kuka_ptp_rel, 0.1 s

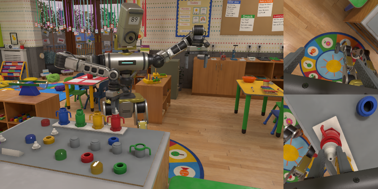R joints 102 36 -108 115 -86 76 26, 379 -114 140, 0 0 -100, 78 -63 0, 25. L joints -1 119 21 105 123 -100 23, 337 386 370, 0 0 -100, 0 -100 0, 110. Torso joints 419. Base. Camera 1593 -222 571, -94 20 -27, 21 98 0

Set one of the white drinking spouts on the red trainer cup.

R: PTP_REL {A1 0.37, A2 -0.16, A3 -0.58, A4 -0.06, A5 0.18, A6 -0.47, A7 -0.04}
R: GRIP(20.3)
L: PTP_REL {A1 -0.08, A2 0.02, A3 0.01, A4 -0.02, A5 -0.01, A6 0.05, A7 -0.02}
